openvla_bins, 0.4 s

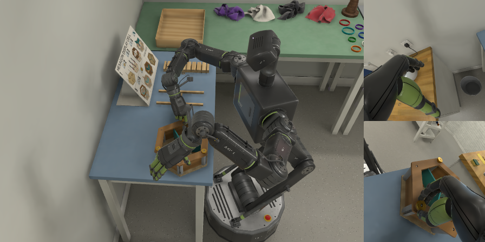R 11 -7 1675, 4 66 75, 47 65 -60, 16, tips 12 30 124, 24 62 125, 6 61 125, -10 43 56, -22 41 51. L -35 152 1099, 4 66 75, 97 -22 14, 96, tips 15 12 123, 21 -106 124, 4 -106 125, -13 -107 122, -28 -104 102. Base. Camera 2207, -3 -67 -75

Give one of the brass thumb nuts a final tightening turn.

128 128 128 128 136 136 3 128 128 128 128 128 128 128 128 128 128 128 128 128 128 128 128 128 128 128 128 128 255 128 128 128 128 128 128 128 128 128 128 128 128 128 128 128 128 128 128
